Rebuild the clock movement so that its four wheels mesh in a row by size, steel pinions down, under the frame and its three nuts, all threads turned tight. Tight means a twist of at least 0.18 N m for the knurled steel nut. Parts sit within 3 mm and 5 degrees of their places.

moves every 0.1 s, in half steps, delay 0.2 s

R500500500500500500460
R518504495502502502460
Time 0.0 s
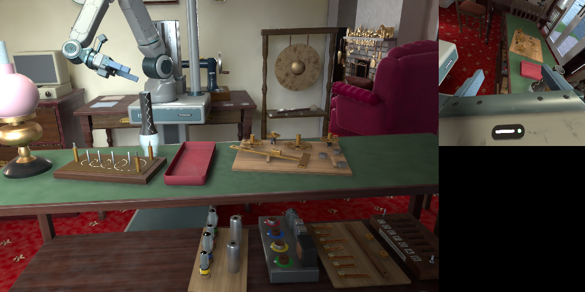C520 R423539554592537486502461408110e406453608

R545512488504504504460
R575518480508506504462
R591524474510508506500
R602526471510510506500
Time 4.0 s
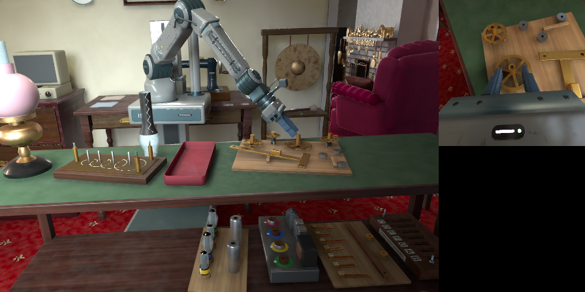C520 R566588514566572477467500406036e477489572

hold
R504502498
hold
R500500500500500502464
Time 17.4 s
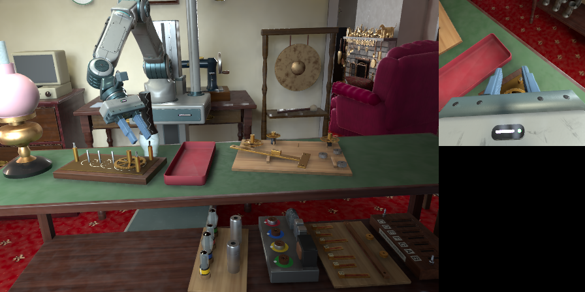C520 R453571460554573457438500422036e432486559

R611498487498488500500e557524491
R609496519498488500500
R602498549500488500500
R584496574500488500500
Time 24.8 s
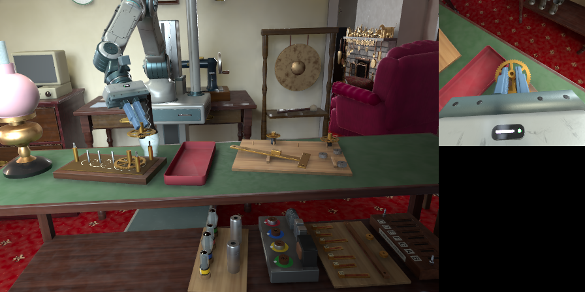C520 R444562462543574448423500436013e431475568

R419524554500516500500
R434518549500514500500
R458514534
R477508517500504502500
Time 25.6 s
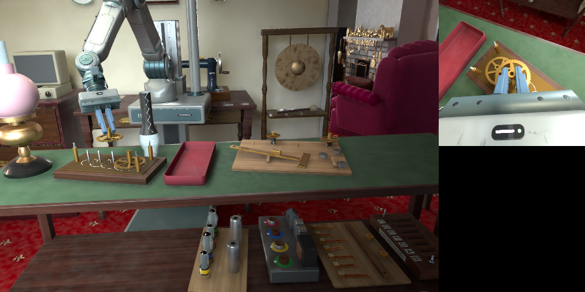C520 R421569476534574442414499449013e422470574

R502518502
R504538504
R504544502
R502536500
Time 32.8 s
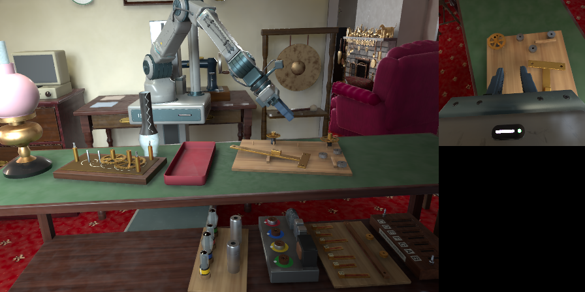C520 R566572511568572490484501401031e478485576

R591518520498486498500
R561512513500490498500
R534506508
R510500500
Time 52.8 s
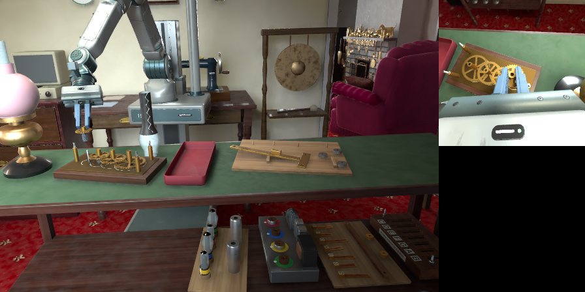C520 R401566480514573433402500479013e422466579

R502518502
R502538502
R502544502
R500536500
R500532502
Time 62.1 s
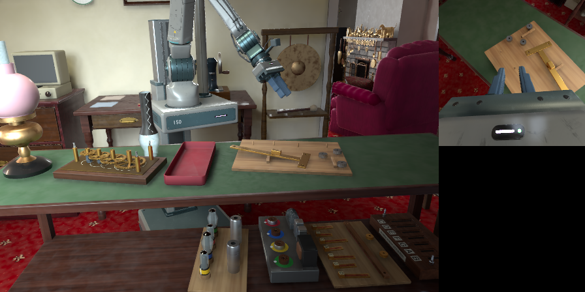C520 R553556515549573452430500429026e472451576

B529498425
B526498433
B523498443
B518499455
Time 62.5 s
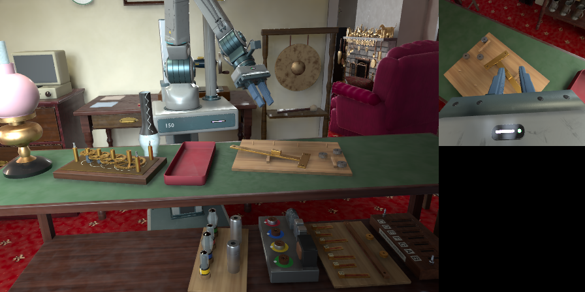C520 R531556485537573443416500445026e465451562

R502500500 B513499469
B508499482
R502498502
R502500502
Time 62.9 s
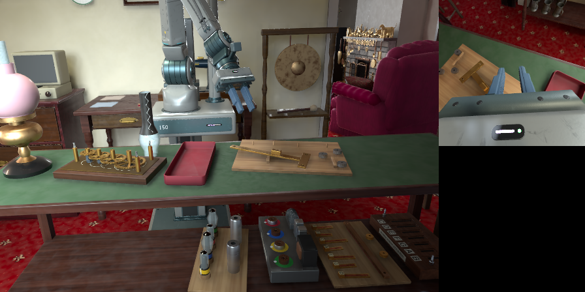C520 R519556473532573439411500454026e461451555

hold
hold
hold
hold
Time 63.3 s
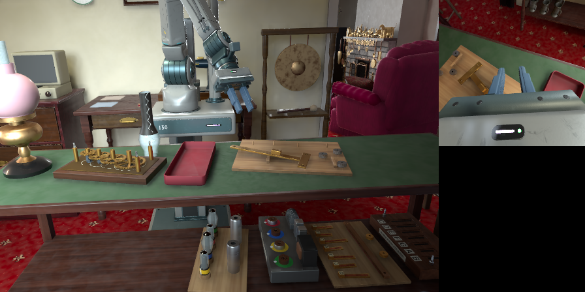C520 R519556473531573439411500454026e461451555

R514514515502486502510 B500500500
R530532528505470505500
R544548540508454510500
R552556548510446512500
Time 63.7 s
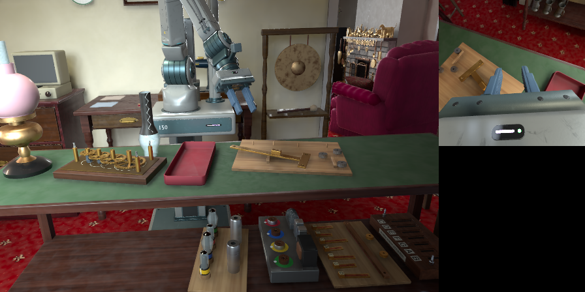C520 R522559476536574444416499446036e459452553

R555560554510442512500
R553560554510442510500
R546552549510448510500
R537542541509458508500
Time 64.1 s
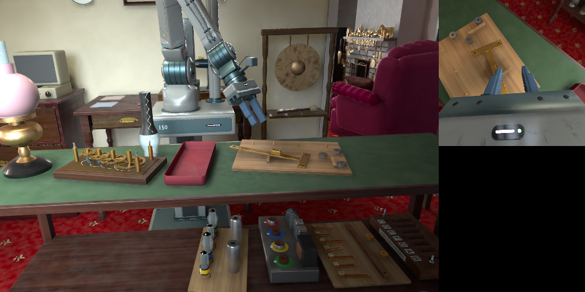C520 R533571486547581465443498418036e460457542

R525528529505472505500
R512516514504484503500
hold
hold
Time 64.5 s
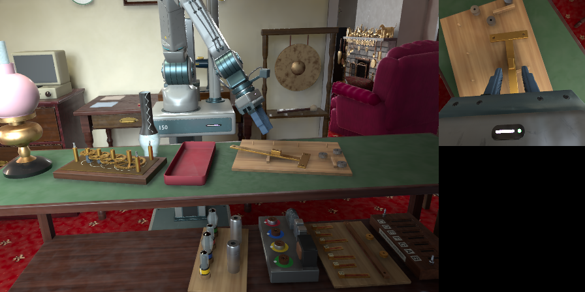C520 R539577492550584480463500407036e464460537

hold
R507520497
R515542495
R522556492
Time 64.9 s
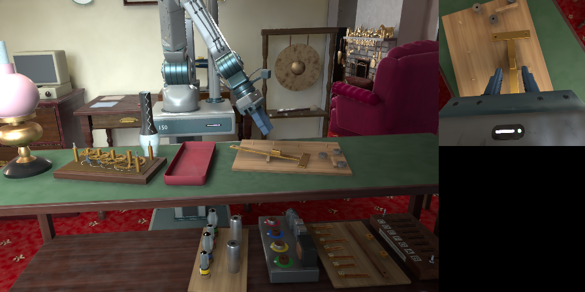C520 R539578492550584480463500407036e464461535

R522552490
R520542491
R517532493500502502500
R513522496
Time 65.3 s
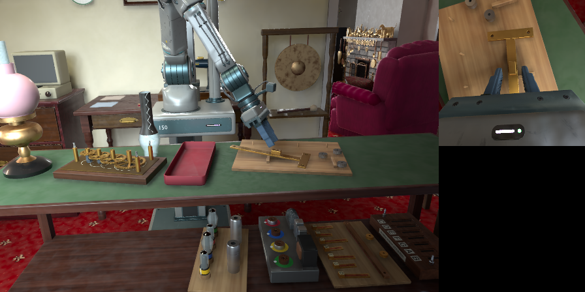C520 R543589490550584480463500407036e467469525

R511516496500500500500
R505510497
hold
hold
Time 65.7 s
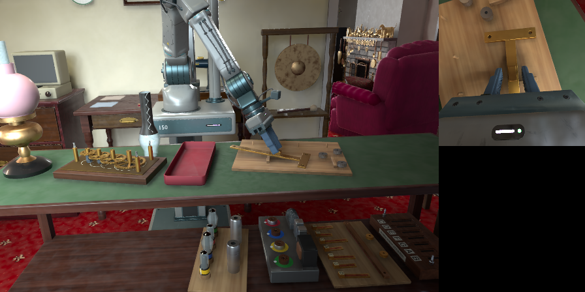C520 R546593489549585480463500407036e469472522

R500500500500500500464
R500500500
hold
hold
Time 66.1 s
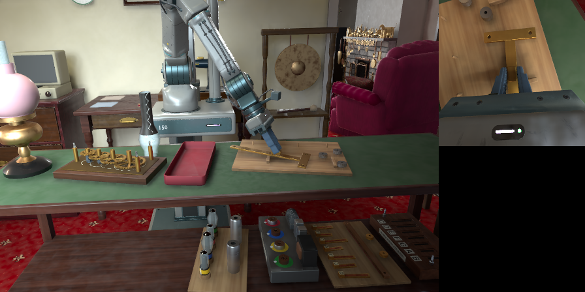C520 R546592489549585480463500407016e469472522

hold
hold
R498468500
R498436500
R498408500
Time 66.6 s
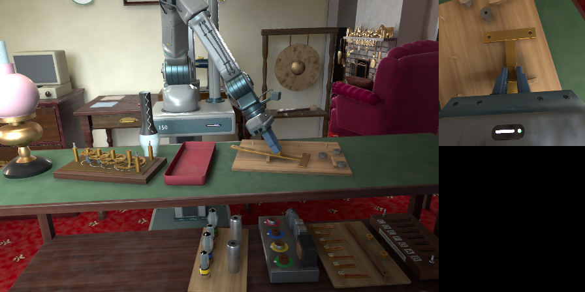C520 R546592489550585480463500407016e470471523

R494404501
R476408496
R455420492
R424446484498498498500
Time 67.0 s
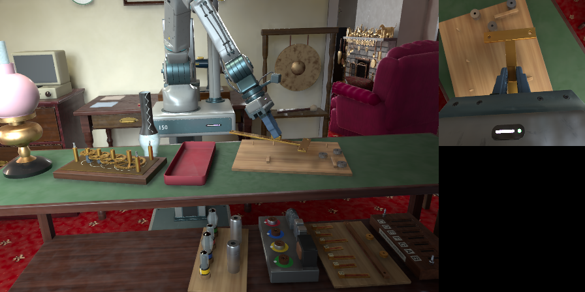C520 R545575489549585481463500407016e472458541

R400470478498496498500e428486518
R389488470501496496500e424496503
R389494464501496496500
R393498461498494498500
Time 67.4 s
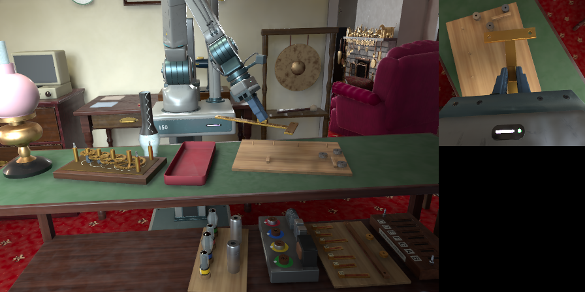C520 R529565486550584481465500406016e459454546

R394498459498496498500
R391498461498496498500
R391498464498496498500
R387498472498496498500
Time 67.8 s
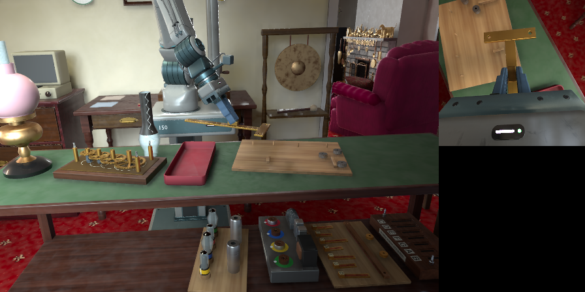C520 R507565478553583482468500405016e449456545

R388496480500496498500
R386498492500496498500
R386498500498496498500e447508511
R384498510498496498500e447508515
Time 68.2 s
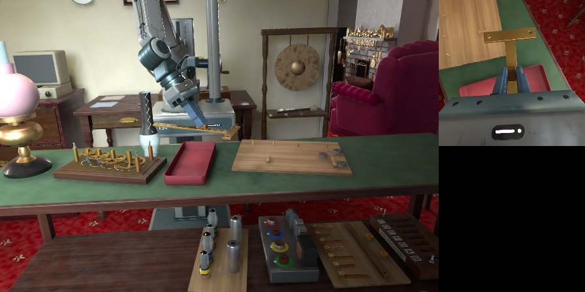C520 R484565473555582484471500404016e440457546

R383498516499496496500e452508516
R387502519501496496500e457510511
R387506517500496498500e454514508
R386510512498496498500
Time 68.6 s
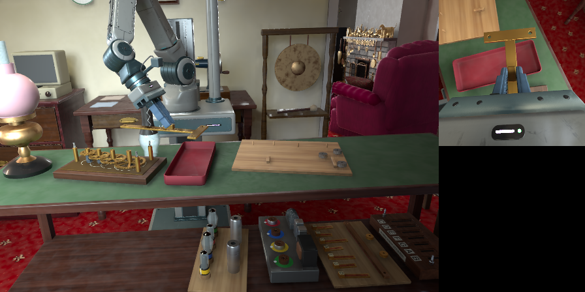C520 R460565475557581485474500403016e429459549

R389512509498496498500
R398514504498496498500
R411514498500496498500
R438510495
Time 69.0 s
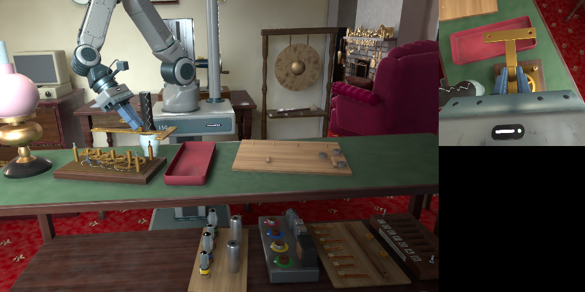C520 R438567477558580486477500403016e419463548

R466504496500498500500
hold
R498498500
hold
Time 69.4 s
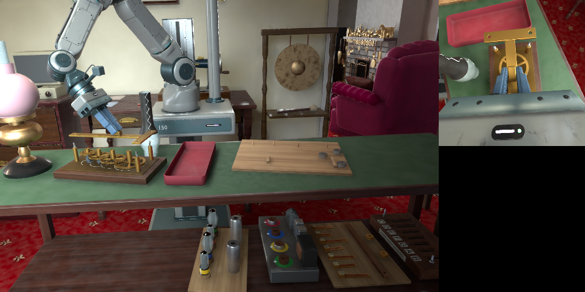C520 R427569476559580488479500402016e415467547

R500498500
hold
hold
hold
R502496502
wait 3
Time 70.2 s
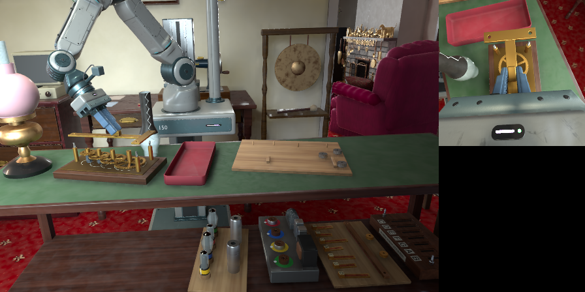C520 R427569477559580488479500402016e415466547

R492512499
R488526498500502498500
R490532500
R496526501
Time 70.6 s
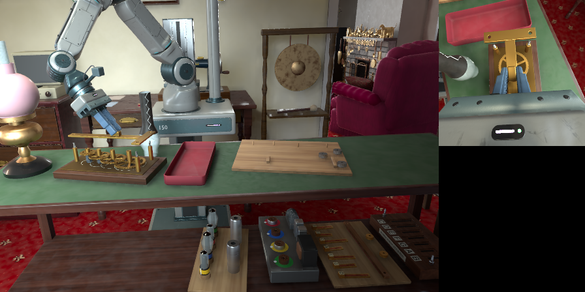C520 R426572476559580487479500402016e414468546

R500518502
R500518500
R500520500
R500520500
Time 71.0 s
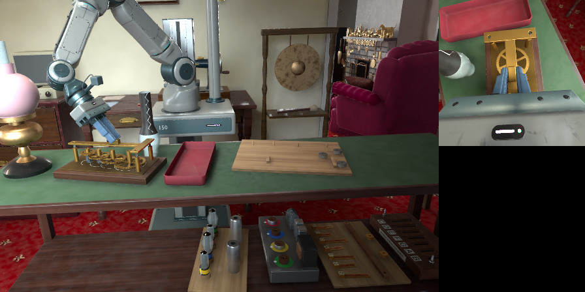C520 R425577476560579487478501402016e412470544

R500514500
hold
hold
R500504500500500500515
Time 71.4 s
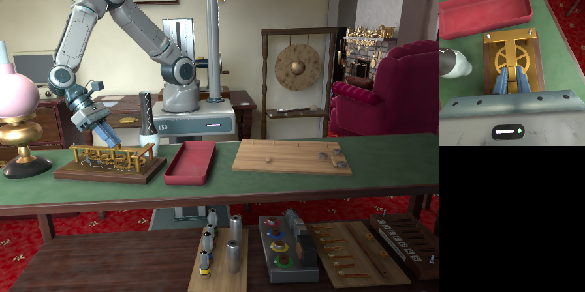C520 R425579476559579487478500402016e411472543

hold
hold
hold
R500500502
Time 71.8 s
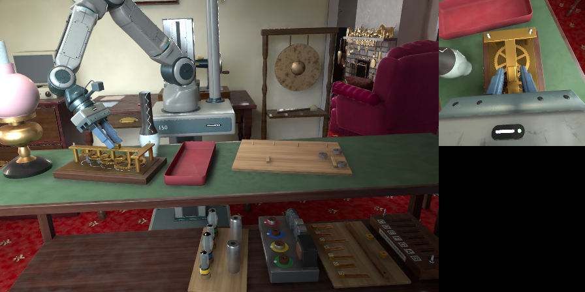C520 R425580476559579487478500402031e411472543

hold
hold
hold
R494468501
R493440503498498500510
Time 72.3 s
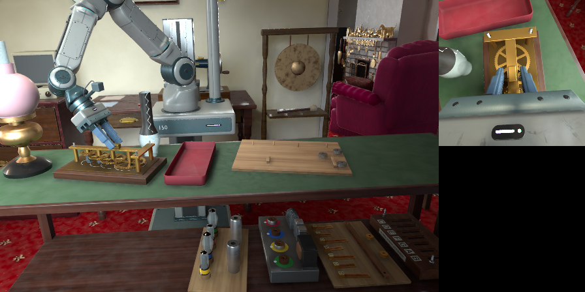C520 R425580476559579487478500402031e411472543

R521434508495486503500
R559454510491474505500
R594480508489460506500e534478504
R608498511486452508500
